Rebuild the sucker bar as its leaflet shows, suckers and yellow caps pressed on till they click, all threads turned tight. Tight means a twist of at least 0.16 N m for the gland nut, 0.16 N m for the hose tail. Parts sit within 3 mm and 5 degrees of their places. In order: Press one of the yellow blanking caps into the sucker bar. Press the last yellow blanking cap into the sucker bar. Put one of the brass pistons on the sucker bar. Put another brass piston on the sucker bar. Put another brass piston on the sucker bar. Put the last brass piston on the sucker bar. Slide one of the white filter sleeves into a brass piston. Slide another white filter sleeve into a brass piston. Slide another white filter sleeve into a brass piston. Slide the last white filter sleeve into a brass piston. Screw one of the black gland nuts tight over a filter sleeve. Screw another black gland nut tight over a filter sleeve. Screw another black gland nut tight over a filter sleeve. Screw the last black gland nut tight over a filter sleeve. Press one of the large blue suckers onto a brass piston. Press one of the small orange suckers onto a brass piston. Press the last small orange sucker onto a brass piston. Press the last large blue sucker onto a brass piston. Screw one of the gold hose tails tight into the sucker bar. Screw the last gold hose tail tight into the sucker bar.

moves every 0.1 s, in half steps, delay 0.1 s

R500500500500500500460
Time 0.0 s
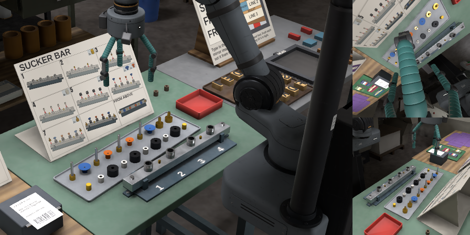C533 R474699613500600500567500574128e526619585

R496506491500500500460
R490514480500500500460
R482528458500494500460
R473544436500486500460
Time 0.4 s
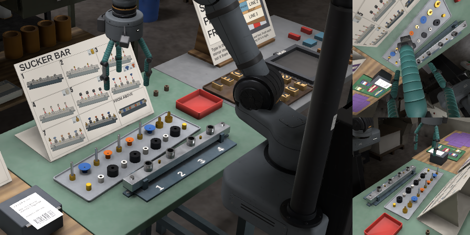C533 R472702610500600500567500574108e525619584

R466554422500478500460
R462558420500474500460
R464562420500470500460
R466566422500468500460
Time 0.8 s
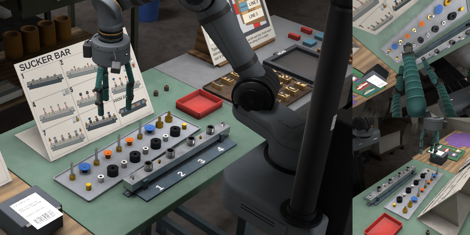C533 R464714593500600500553500585072e519620578

R467570427500468502462
R469574427500470502500
R472578434500470502500
R473582438500468500500
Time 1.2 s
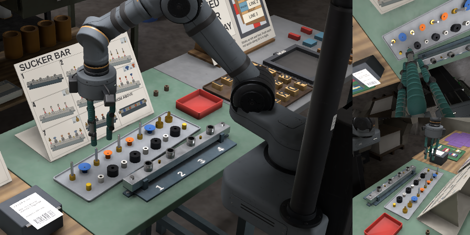C533 R457729578500600501532499595035e509625571

R477586449498474500500
R481592460498484502500
R486580477499492504500
R494554491
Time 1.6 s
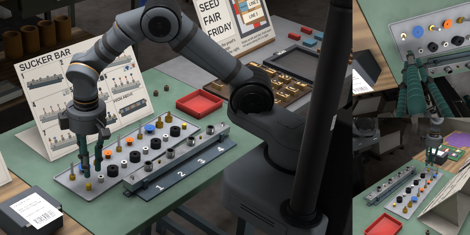C533 R453749567501600500516500599029e498635565

R498528498
R500512500
R500504500500500500500
hold
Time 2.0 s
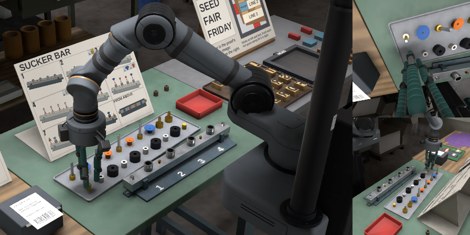C533 R452754567500600500516500599029e494639565

hold
R500500502
R500510502
R500522500
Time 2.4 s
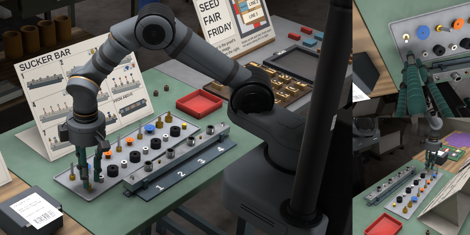C533 R452754567500600500516500599029e494640565

R500526500
R500522500
R500512500
hold
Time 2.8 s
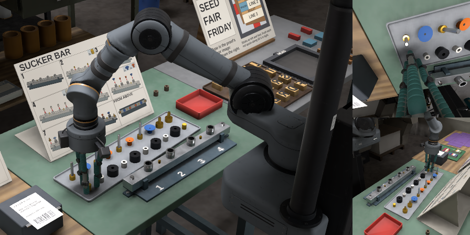C533 R452760567500600500516500599029e492643565

hold
R500500500500500500478
hold
hold
hold
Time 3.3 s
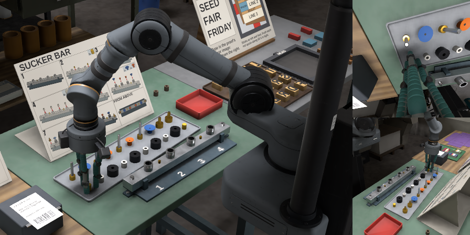C533 R452760567500600500516500599022e492643565

hold
hold
hold
hold
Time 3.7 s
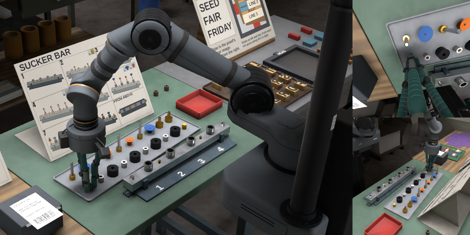C533 R452760567500600500516500599014e492643565

hold
hold
R500484500
R504464501
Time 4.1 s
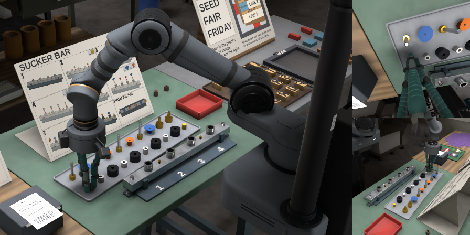C533 R452760567500600500516500599013e492643565

R521438508
R539424518
R564430528
R583448536
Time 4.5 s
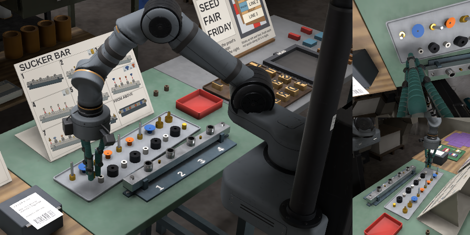C533 R456748568499600501516500599013e500634566

R594466542
R598482543
R598494543
R598500543
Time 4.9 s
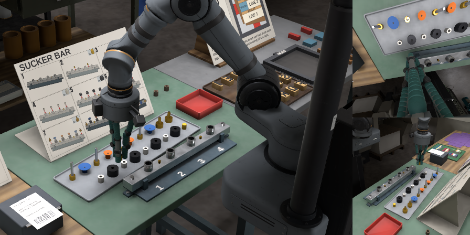C533 R475739576499600501516500599013e516623572

R594506542
R586510539
R560514526
R532516514
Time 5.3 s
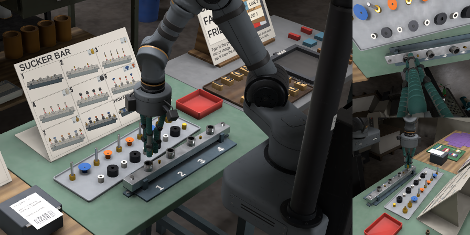C533 R495740585499600500516500599013e528618578

R511514504
R504510501e501508504
R502510500
R502508500
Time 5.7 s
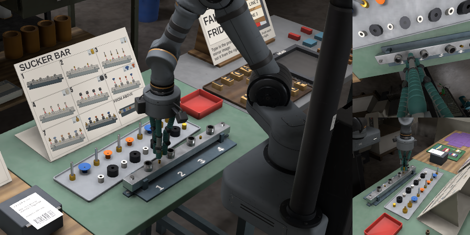C533 R500743586500600500516500599013e530619579

R498506500
hold
hold
hold
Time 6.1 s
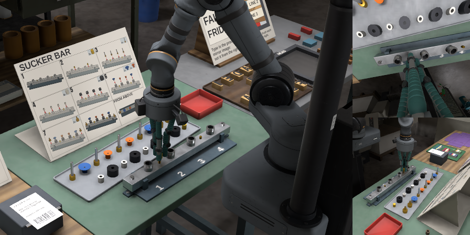C533 R500745586500600500516500599013e529620580

hold
R500508500
R500516498
R500518498
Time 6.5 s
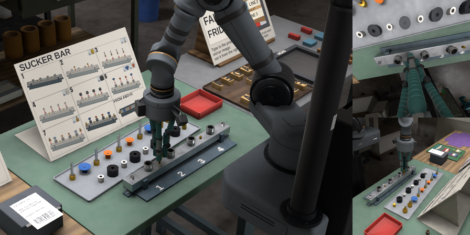C533 R500746586500600500516500599013e528620580

R498518500
R500518500
R500516500
R500512500
